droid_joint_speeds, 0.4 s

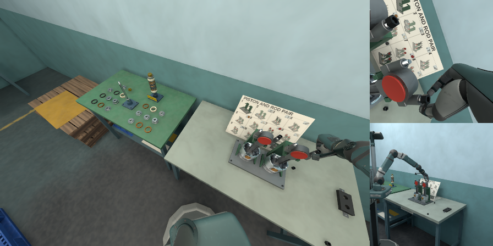R joints -33 25 99 13 -35, 588 338 316, 35 -18 -92, 49 87 1, 10, tips 15 29 125, 15 65 125, 6 44 69. Torso joints 701. Base. Head 79 55. Camera -46 244 841, 11 56 -82, 98 -19 0

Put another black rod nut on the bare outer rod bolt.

[0.00, -0.04, -0.03, 0.07, 0.00, 0.90, 0.000, 0.000, 0.000, 0.001, -0.002, 0.000, 0.000, 0.000, 0.005, 0.000, 0.000, 0.000, 0.000, 0.00, 0.00]
